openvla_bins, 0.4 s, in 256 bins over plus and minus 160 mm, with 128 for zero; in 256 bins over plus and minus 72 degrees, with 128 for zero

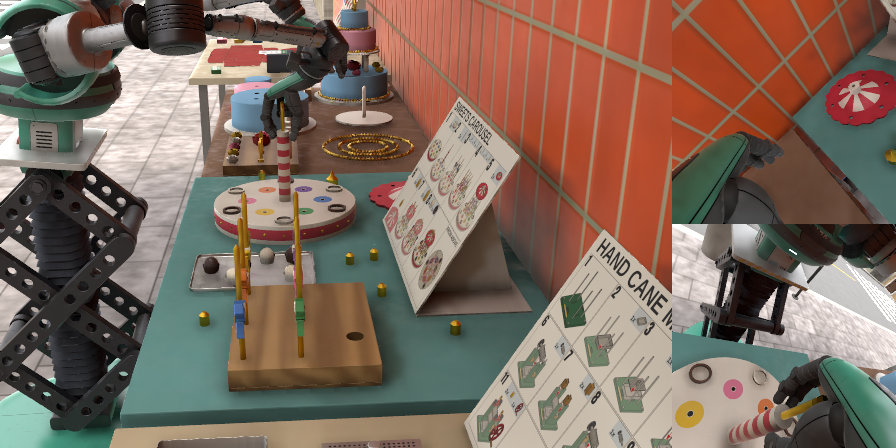R -108 -187 1629, 0 93 37, -86 -19 47, 29, tips 15 25 124, 24 69 125, 6 69 125, -10 40 66, -21 39 60. L -45 -371 1942, 0 93 37, -100 -4 8, 96, tips 15 12 123, 21 -106 124, 4 -106 125, -13 -107 122, -28 -104 102. Base. Camera 573, -1 -93 -37

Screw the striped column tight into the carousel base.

127 128 127 128 130 128 52 128 132 128 128 124 128 128 125 128 128 128 128 128 128 128 128 128 128 128 128 128 255 128 128 128 128 128 128 128 128 128 128 128 128 128 128 128 128 128 128
